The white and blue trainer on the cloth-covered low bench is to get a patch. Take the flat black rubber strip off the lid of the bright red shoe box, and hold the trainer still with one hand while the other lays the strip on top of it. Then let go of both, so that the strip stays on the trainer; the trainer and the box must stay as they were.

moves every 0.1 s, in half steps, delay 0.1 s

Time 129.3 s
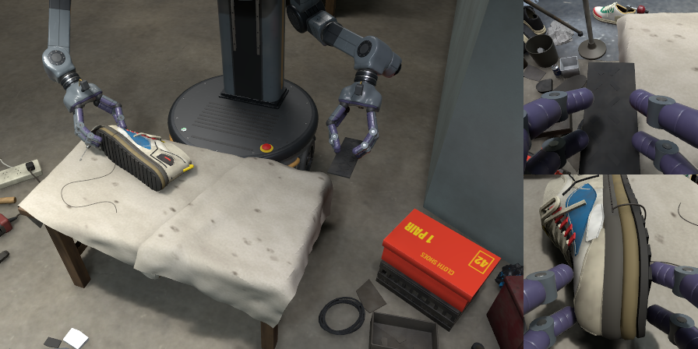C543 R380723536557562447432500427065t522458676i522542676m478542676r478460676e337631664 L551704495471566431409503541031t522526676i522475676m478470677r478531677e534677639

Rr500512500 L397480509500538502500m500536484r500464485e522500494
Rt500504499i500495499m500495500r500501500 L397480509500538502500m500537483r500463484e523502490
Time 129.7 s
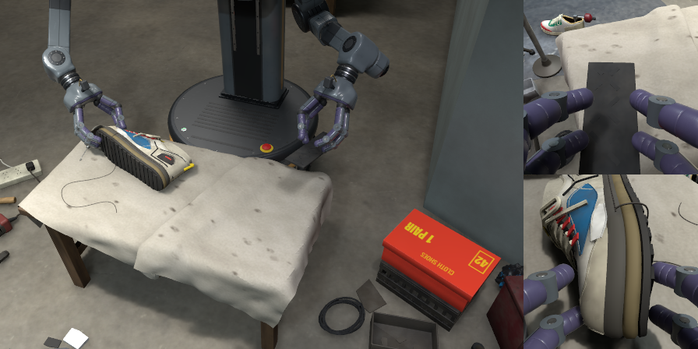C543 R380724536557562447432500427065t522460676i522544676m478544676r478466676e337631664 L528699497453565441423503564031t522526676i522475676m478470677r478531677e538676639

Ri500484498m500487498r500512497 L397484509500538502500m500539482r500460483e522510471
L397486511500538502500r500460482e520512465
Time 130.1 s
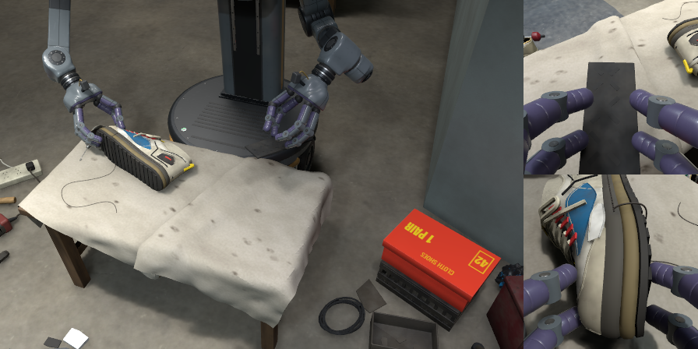C543 R380723536557563447432500427062t522461676i522542676m478541676r478466676e337630664 L505696500438565456444503583031t522526676i522475676m478470677r478531677e542678633

L397492509500538502500r500457481e514514447
L397494511500538502500m500542481r500457480e508516442
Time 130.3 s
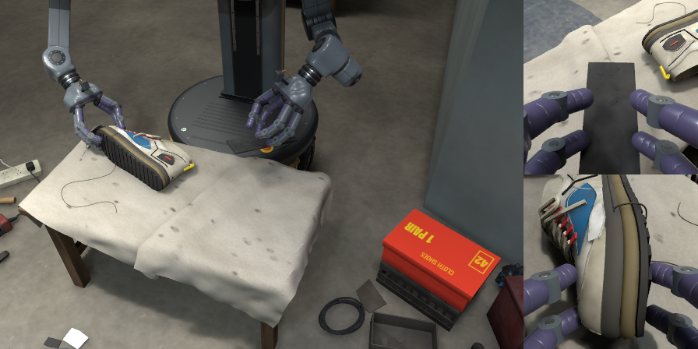C543 R380723536557563447432500427062t522461676i522542676m478541676r478466676e337630664 L496695501434565463453503588031t522526676i522475676m478470677r478531677e544679628

L395494511500536500500r500456480e502518436
L395494509500536500500m500543480e497516432
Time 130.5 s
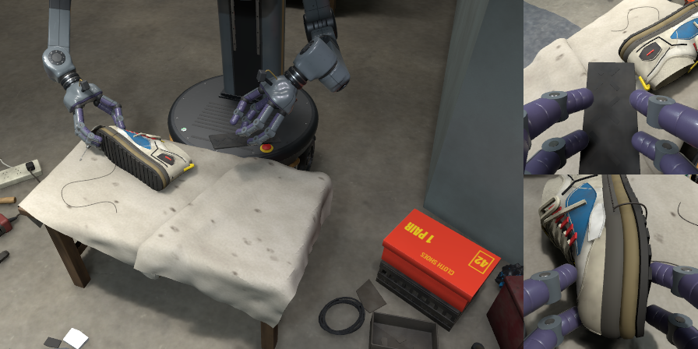C543 R380724536557563447432500427061t522461676i522542676m478541676r478466676e337630664 L482694503428565475470503595031t522526676i522475676m478470677r478531677e545681622

L395498511500536502500e491514429
L395500511500538502500m500544480e483512427
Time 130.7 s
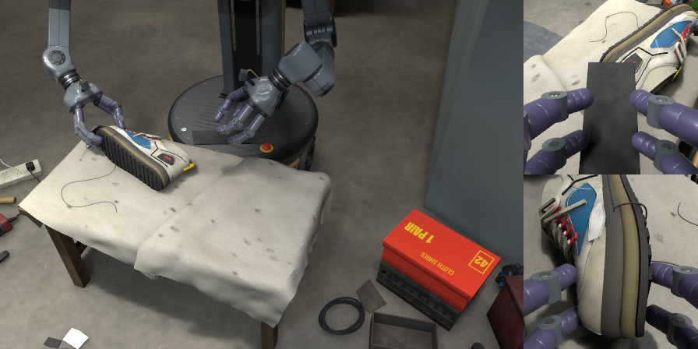C543 R380723536557563447432500427061t522461676i522542676m478541676r478466676e337630664 L470693504425565485483503598031t522526676i522475676m478470677r478531677e544683614

L395500511498536500500e475512424
L395500511498536500500e469508424
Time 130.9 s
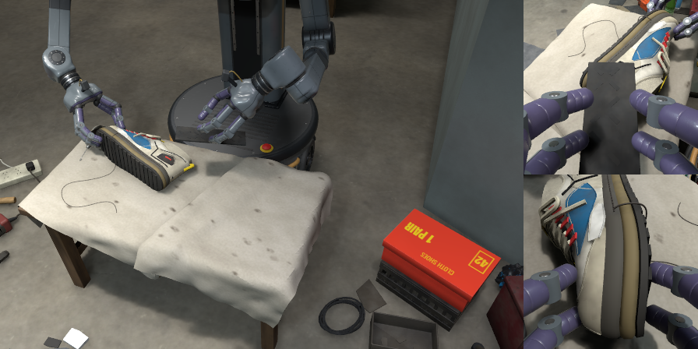C543 R380723536557563447432500427061t522461676i522542676m478541676r478466676e337630664 L458694506424564495497504600031t522526676i522475676m478470677r478531677e543684606

L395502513500536500500
L393504513500536502500m500544479e480494408
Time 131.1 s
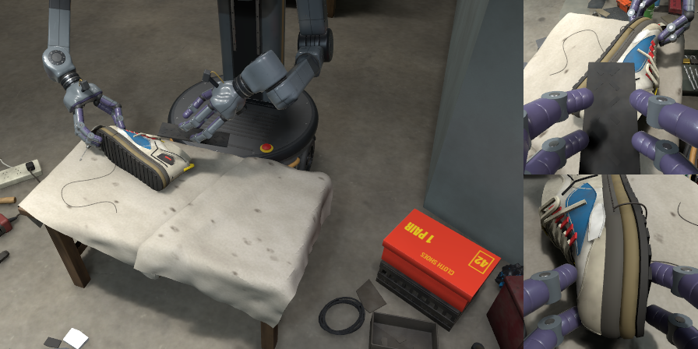C543 R380723536557563447432500427061t522461676i522542676m478541676r478466676e337630664 L447694508424564505511504599031t522526676i522475676m478470677r478531677e539685598

L393508513500536502500
L395508515500536500500
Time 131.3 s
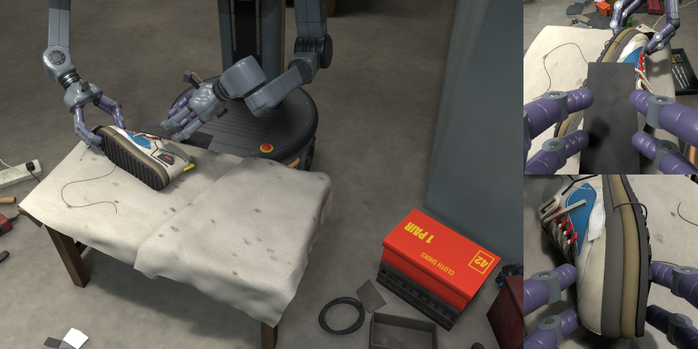C543 R380723536557563447432500427061t522461676i522542676m478541676r478466676e337630664 L435694510425564516524504597031t522526676i522475676m478470677r478531677e537685588

L399508515498534500500
L405510514498532502500e453482429
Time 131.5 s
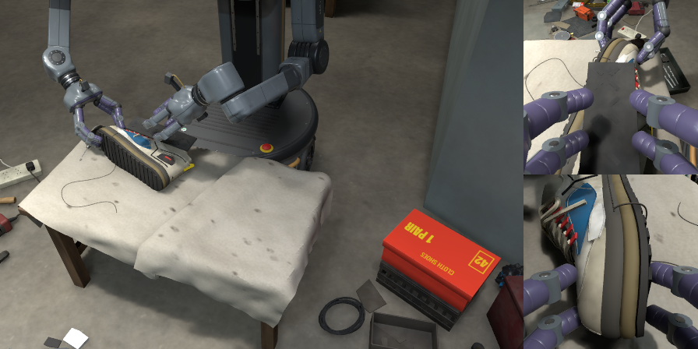C543 R380723536557563447432500427061t522461676i522542676m478541676r478466676e337630664 L423695512428565526538504593031t522526676i522475676m478470677r478531677e532684579

L419512513500522502500e460482445
L437510512500510500500e466490474
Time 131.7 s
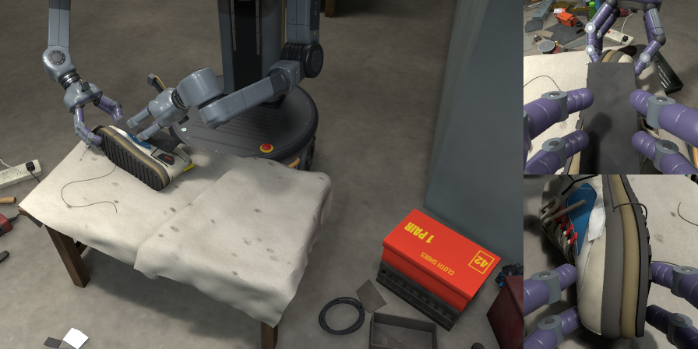C543 R380724536557563447432500427061t522461676i522542676m478541676r478466676e337630664 L414697513432564534548505588031t522526676i522475676m478470677r478531677e527682571

L455508511
L470504506
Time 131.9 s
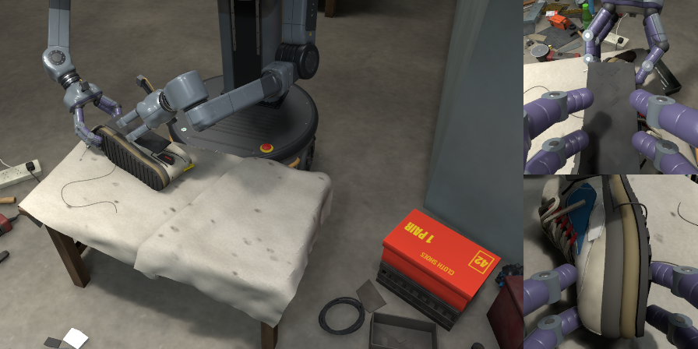C543 R380724536557563447432500427061t522461676i522542676m478541676r478466676e337630664 L407698515433565536551505586031t522526676i522475676m478470677r478531677e523680567

R502500500 L486504503
hold
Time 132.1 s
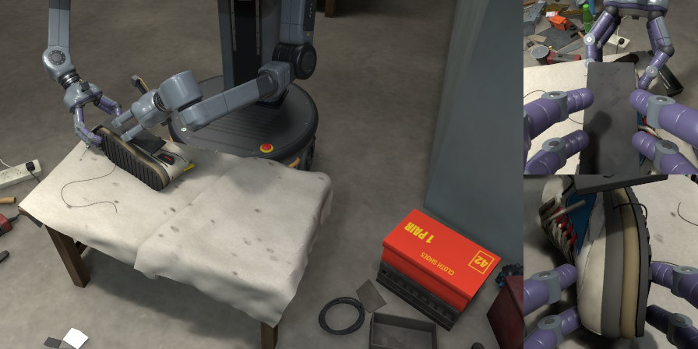C543 R380723536557563447432500427061t522461676i522542676m478541676r478466676e337630664 L405698515433565536550505586031t522526676i522475676m478470677r478531677e521680567

L500500500
hold
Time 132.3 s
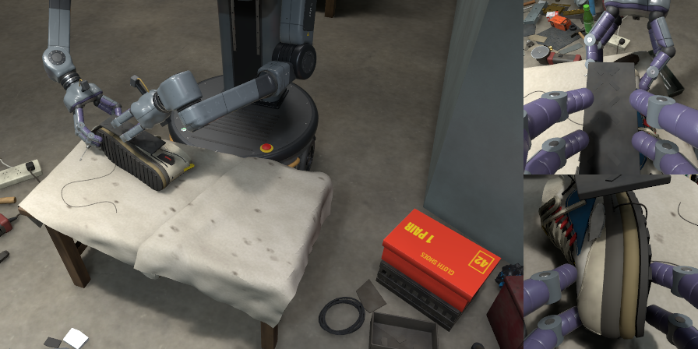C543 R380723536557563447432500427061t522461676i522542676m478541676r478466676e337630664 L405699516432565536550505586031t522526676i522475676m478470677r478531677e521680567

hold
L500502500
L500508500
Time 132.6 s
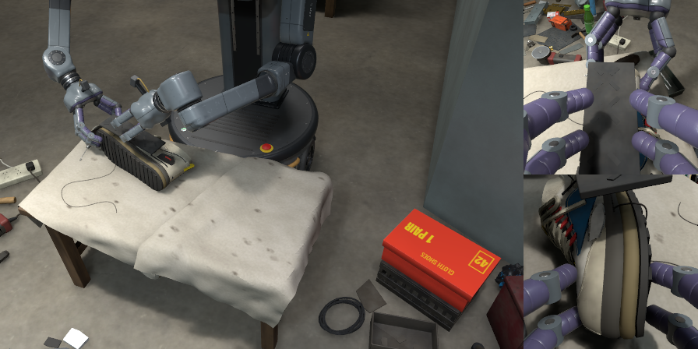C543 R380724536557563447432500427061t522461676i522542676m478541676r478466676e337630664 L404699515432565535550505586031t522526676i522475676m478470677r478531677e521680567

L500516500
L500520500
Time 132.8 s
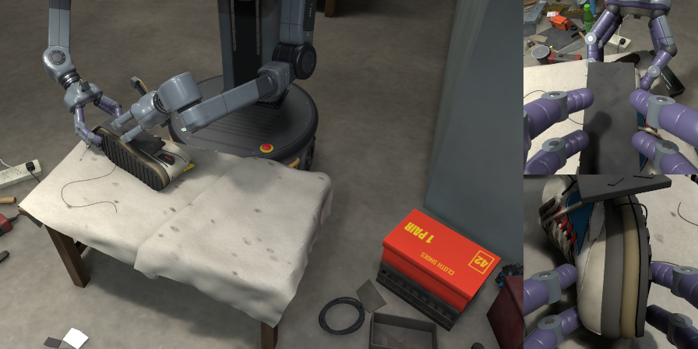C543 R380723536557563447432500427061t522461676i522542676m478541676r478466676e337630664 L404699515432564535550505586031t522526676i522475676m478470677r478531677e521680567

L500520500
L500518500
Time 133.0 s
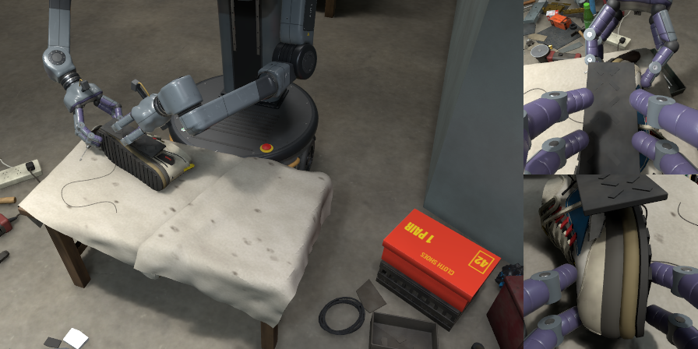C543 R380723536557563447432500427061t522461676i522542676m478541676r478466676e337630664 L404702516432564536550505586031t522526676i522475676m478470677r478531677e521680567

L500514500
L500512500
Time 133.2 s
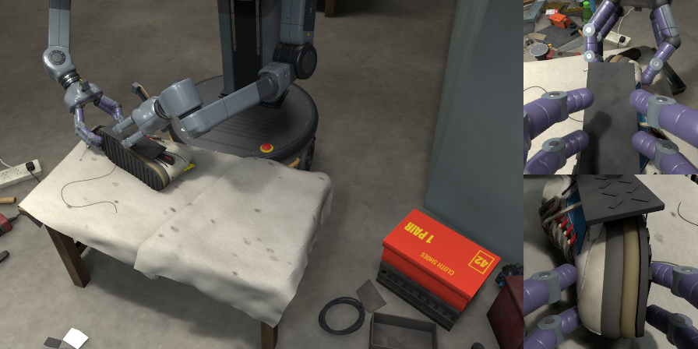C543 R380723536557563447432500427061t522461676i522542676m478541676r478466676e337630664 L404704516432564536550505586031t522526676i522475676m478470677r478531677e521680568

L500508500
L500504500t500505500i500495500m500540481r500460481
